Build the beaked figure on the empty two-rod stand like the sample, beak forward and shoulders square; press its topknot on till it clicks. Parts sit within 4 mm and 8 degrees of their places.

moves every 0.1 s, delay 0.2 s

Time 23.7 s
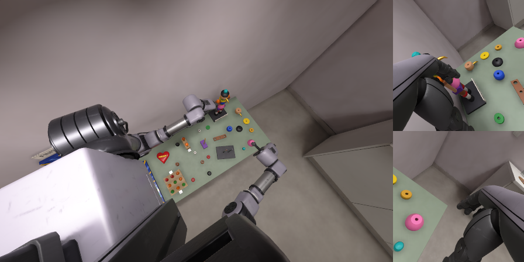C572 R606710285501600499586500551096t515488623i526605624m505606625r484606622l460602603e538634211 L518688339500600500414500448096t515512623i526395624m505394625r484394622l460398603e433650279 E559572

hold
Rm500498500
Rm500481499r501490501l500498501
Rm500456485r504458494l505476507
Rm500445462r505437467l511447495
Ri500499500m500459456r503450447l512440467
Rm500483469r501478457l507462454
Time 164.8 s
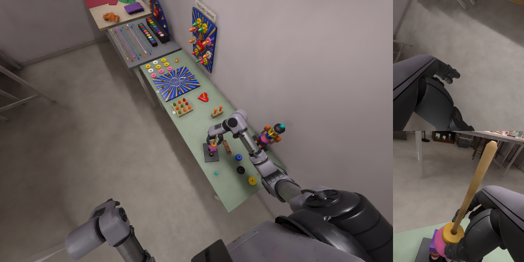C566 R527685315500594466401504511023t515519625i522570626m505545563r488543556l472540551e585647258 L416665222492590457543464417096t515512623i526395624m505394625r484394622l460398603e470651168 E472566

R500498503t500496500i500504500
R500493512t500494500i501508500m500499504r500499504l500498503
R500488522500501500500t500491500i501510500m500498507r500498506l500499504
R502485529500505500500t500492500i501509500m500498508r500497507l500499504
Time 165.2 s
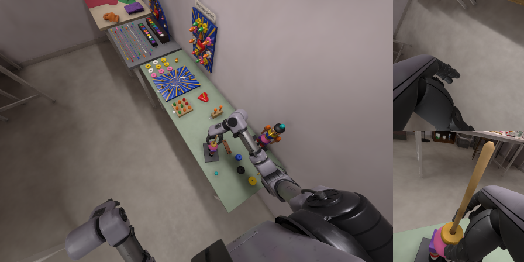C566 R527684316499594466401504511027t515517625i523572626m505545563r488543556l472540551e585647259 L416665222492590457543464417096t515512623i526395624m505394625r484394622l460398603e470651168 E472566

R506485527500508500500t500496500m500500506r500499505l500499505
R515489516500512500500m500501504r500500504
R522493503500515500500l500499504
R527499491499517500500r500500502
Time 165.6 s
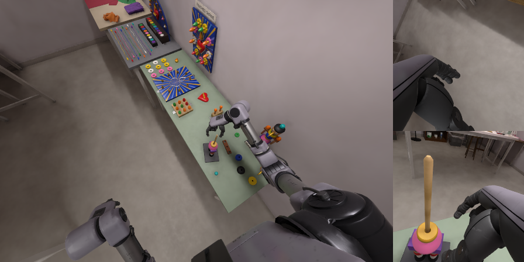C566 R528678327496594466402504520039t515509625i524583626m505543572r489540564l473538557e586644267 L416665222492590457543464417096t515512623i526395624m505394625r484394622l460398603e470651168 E472566

R528504485499519501500m500500501
R527508484499518501500
R526511483499518501500
R525514484500519501500
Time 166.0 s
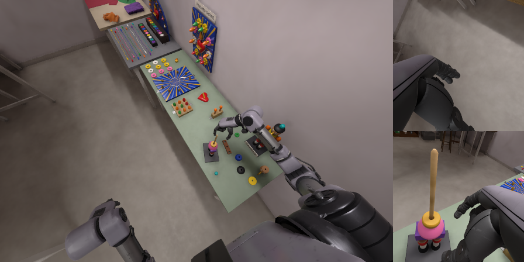C566 R540678323487594467411504545039t515509625i524583626m505544574r489540566l473538560e606638261 L416665222492590457543464417096t515512623i526395624m505394625r484394622l460398603e470651168 E472566

R523516485500518500500
R522518486499518501500
R522519486499518501500
R523520486500518500500
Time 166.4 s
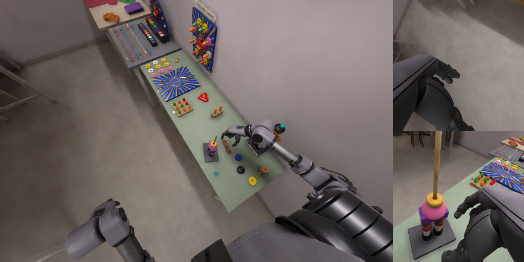C566 R550684317478593471427504568039t515509625i524583626m505544574r489540566l473538560e624627250 L416665222492590457543464417096t515512623i526395624m505394625r484394622l460398603e470651168 E472566

R521520486500519501500
R520521486500519501500
R521521487500518500500
R521522487499518500500
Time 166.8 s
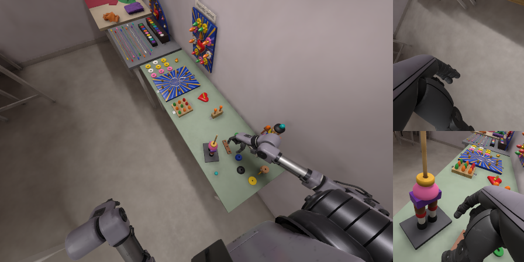C566 R559693311469593478449503586039t515509625i524583626m505544574r489540566l473538560e631622239 L416665222492590457543464417096t515512623i526395624m505394625r484394622l460398603e470651168 E472566

R520522486500518501500
R519523487500519501500
R519524487500519500500
R518523488500518500500
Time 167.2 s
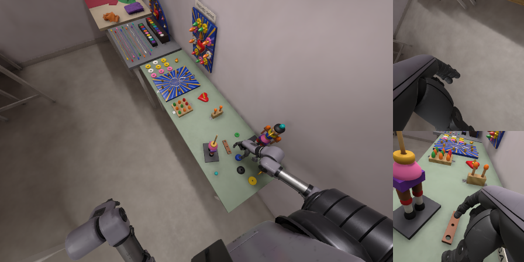C566 R568703305463592487474504597039t515509625i524583626m505544574r489540566l473538560e630623226 L416665222492590457543464417096t515512623i526395624m505394625r484394622l460398603e470651168 E472566

R517523489500518501500
R514523490500516501500
R509519493500513500500
R504510497500507500500
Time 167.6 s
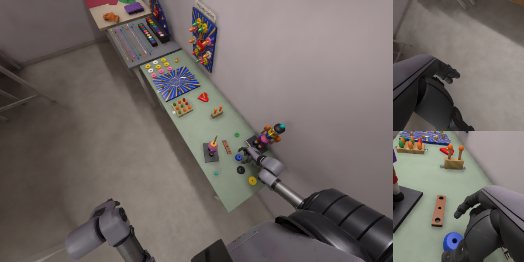C566 R576713301460592497501504600039t515509625i524583626m505544574r489540566l473538560e623626214 L416665222492590457543464417096t515512623i526395624m505394625r484394622l460398603e470651168 E472566

hold
hold
hold
R499505506
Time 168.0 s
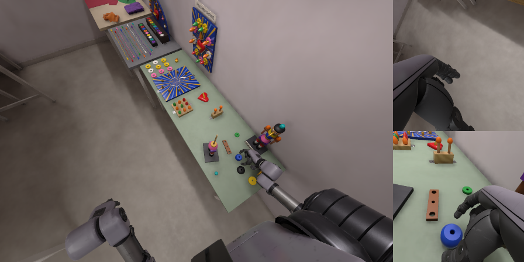C566 R578717299460591500510504599039t515509625i524583626m505544574r489540566l473538560e619629210 L416665222492590457543464417096t515512623i526395624m505394625r484394622l460398603e470651168 E472566

R499510511
R498514509
R499518504
R500519501
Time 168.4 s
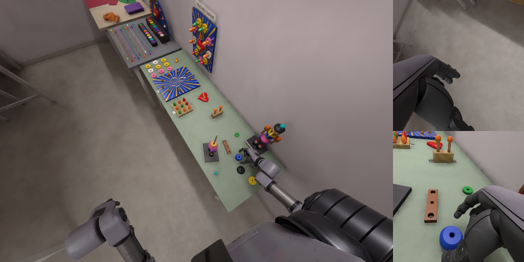C566 R577719302460591500510504599039t515509625i524583626m505544574r489540566l473538560e617631212 L416665223492590457543464417096t515512623i526395624m505394625r484394622l460398603e470651168 E472566

R500516501
R500510500
hold
hold
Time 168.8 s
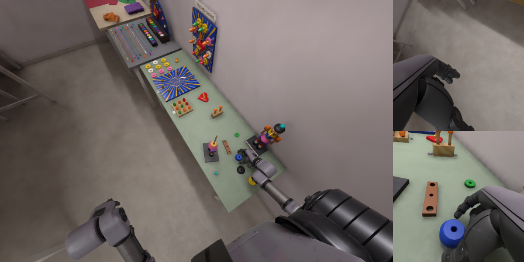C566 R577727303460591500510504599039t515509625i524583626m505544574r489540566l473538560e612636214 L416665222492590457543464417096t515512623i526395624m505394625r484394622l460398603e470651168 E472566

R501500500
hold
Rt500503500i500496500
hold
Rt500503500
Rt500503500i500495500
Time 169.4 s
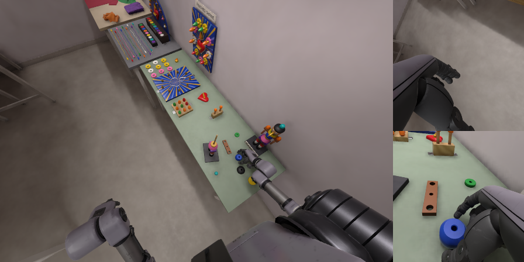C566 R577727303460591500510504599037t515511625i524581626m505544574r489540566l473538560e611636214 L416665222492590457543464417096t515512623i526395624m505394625r484394622l460398603e470651168 E472566

Rt500503500i500494500
Rt500503500i499494500
Rt500504500i499493500
Rt500504500i499493500
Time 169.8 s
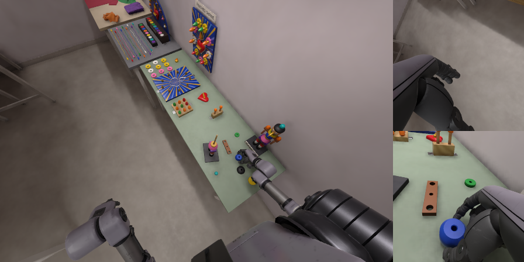C566 R577727303460592500510504599030t515514625i523575626m505544574r489540566l473538560e611636214 L416665222492590457543464417096t515512623i526395624m505394625r484394622l460398603e470651168 E472566

Rt500504500
Rt500506499i499492498r500500499l500500499
Rt501513498i499487496m500500497r500500497l500500497
R500499500t502519496i499482494
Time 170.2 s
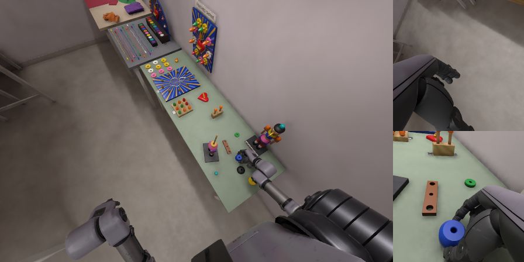C566 R577727303460591500510504599027t515515625i523570627m505544574r489540566l473538560e611636214 L416665222492590457543464417096t515512623i526395624m505394625r484394622l460398603e470651168 E472566

R499491500500498500500m500500497r500500497
R498482499500494500500t503520496i499482494m500500497r500500497l500500498
R495477498500489500500m500500497l500500498
R493476497500484500500t503519497m500500497r500500497l500500498
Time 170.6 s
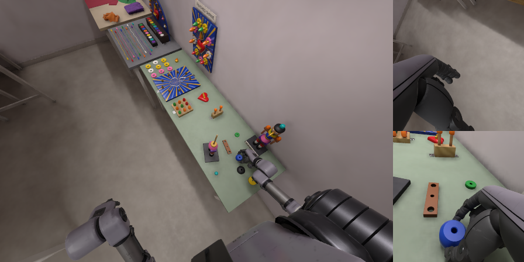C566 R577725303460592499507504600025t514517624i522569626m505544571r489540563l473538557e613635214 L416665222492590457543464417096t515512623i526395624m505394625r484394622l460398603e470651168 E472566

R491476496500482500500m500500497l500500498
R491477496500482500500m500500497r500501497l500501498
R489477495500481500500
R489477495500481500500t504519497m500500497r500501498l500501498
